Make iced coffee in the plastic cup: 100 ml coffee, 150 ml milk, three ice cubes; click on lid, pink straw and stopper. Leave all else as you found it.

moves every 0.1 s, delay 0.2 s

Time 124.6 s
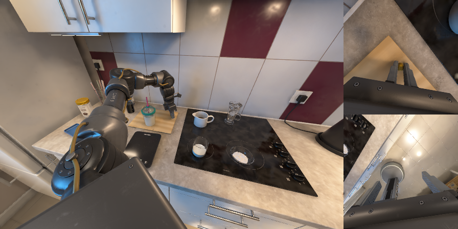C536 R612546229500600500564500423110e595479168 L500628418516598507536501407016e444546374 E550536

hold
hold
hold
hold
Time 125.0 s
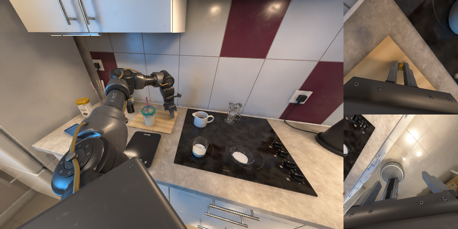C536 R612546229500600500564500423110e595479167 L500628418516598507537501407016e444546374 E550536

hold
hold
hold
hold
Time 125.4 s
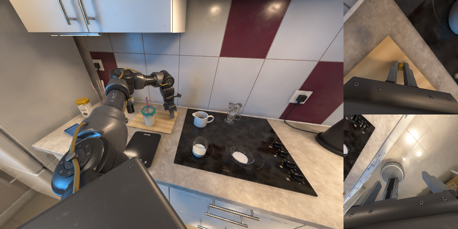C536 R612546229500600500564500423110e595479168 L500628418516598507537501407016e444546374 E550536

hold
hold
hold
hold
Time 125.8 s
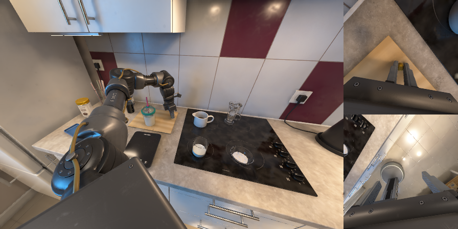C536 R612546229500600500564500423110e595479168 L500628418516598507537501407016e444546374 E550536

hold
hold
hold
hold
